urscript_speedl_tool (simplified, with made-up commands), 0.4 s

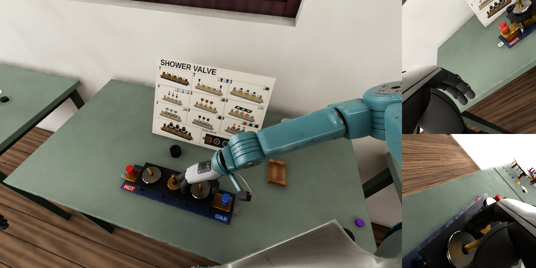R -4 543 240, 0 100 0, -99 0 11, 73, tips 15 4 124, 24 90 125, 6 94 125. L -466 467 86, 0 100 0, -13 0 -99, 56, tips 15 -11 124, 24 -82 126, 6 -83 125. Base. Head -19 50. Camera 622, 0 77 64, 100 0 0

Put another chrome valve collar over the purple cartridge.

right: speedl(in_tool([-0.002, -0.003, -0.089, 0.00, 0.00, 0.00]), a=5)
right: rq_move(67)
right: set_thumb([0.000, 0.000, 0.000])
right: set_index([0.000, -0.003, 0.000])
right: set_middle([0.000, -0.008, -0.002])
left: speedl(in_tool([0.000, 0.000, 0.000, 0.00, 0.00, 0.00]), a=5)
left: rq_move(107)
left: set_thumb([0.000, 0.000, 0.000])
left: set_index([0.000, 0.000, 0.000])
left: set_middle([0.000, 0.000, 0.000])
set_base([0.000, 0.000, 0.000])
set_head([0.00, 0.00])
